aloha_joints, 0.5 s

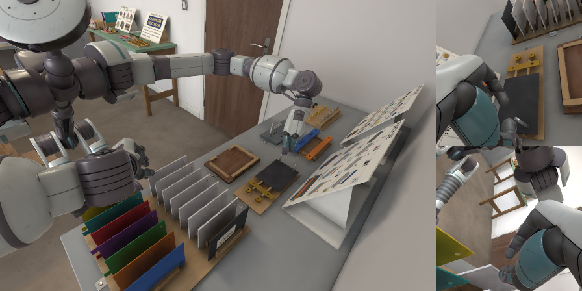R joints 136 44 -97 115 -26 65 65, 523 27 143, -5 57 -82, -92 29 26, 4, tips 21 40 153, 24 76 155, 9 54 93. L joints 128 69 -87 81 121 -74 -60, 771 474 88, 0 0 -100, -37 93 0, 12, tips 24 -35 133, 26 -81 135, 8 -54 93. Torso joints 272. Base. Camera 948 -196 584, -47 63 -62, 77 64 6
[2.234, 1.199, -1.522, 1.406, 2.114, -1.287, -1.041, 0.10, 0.024, -0.035, 0.133, 0.026, -0.081, 0.135, 0.008, -0.054, 0.093, 2.377, 0.766, -1.698, 2.000, -0.446, 1.143, 1.136, 0.04, 0.021, 0.040, 0.153, 0.024, 0.076, 0.155, 0.009, 0.054, 0.093, 0.272, 0.000, 0.000, 0.000]

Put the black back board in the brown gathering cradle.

[2.220, 1.198, -1.521, 1.406, 2.113, -1.277, -1.046, 0.10, 0.024, -0.036, 0.133, 0.026, -0.081, 0.135, 0.008, -0.054, 0.092, 2.380, 0.762, -1.702, 1.998, -0.451, 1.148, 1.141, 0.04, 0.021, 0.040, 0.153, 0.024, 0.076, 0.155, 0.009, 0.054, 0.093, 0.272, 0.000, 0.000, 0.000]
